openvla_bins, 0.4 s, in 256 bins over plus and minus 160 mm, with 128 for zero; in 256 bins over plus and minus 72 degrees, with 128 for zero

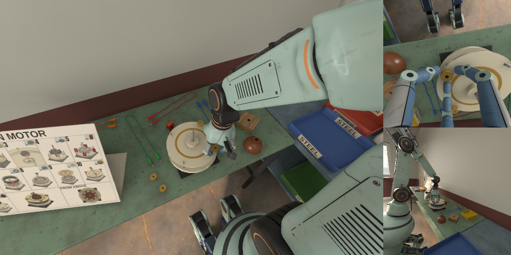R 85 72 581, 0 58 82, -96 -22 15, 34, tips 0 -25 147, 21 12 147, -22 13 147. Base. Head -25 55. Camera 623, 0 -57 -82

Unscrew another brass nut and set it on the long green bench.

128 128 128 128 179 200 60 128 128 128 128 128 128 128 128 128 128 128 128 128 128
